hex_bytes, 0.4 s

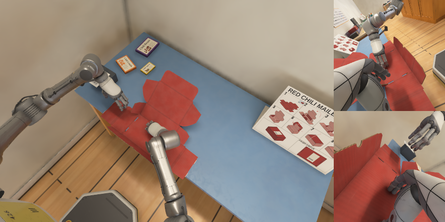R -26 1010 362, 10 99 14, -71 -2 70, 73, tips 11 6 134, 23 95 135, 7 96 135, -11 97 131. L -244 895 499, -9 100 -2, -85 -6 52, 96, tips 10 4 134, 25 -108 136, 6 -108 135, -12 -109 131. Base. Camera 1828, 3 89 45, 100 -3 0

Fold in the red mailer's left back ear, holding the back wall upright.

7FA7FB8068008008004AF8008008008008008008008008008008008005A341E7B36EB9FE87436D8027658117FE8508117FF8288087FF821803800800800
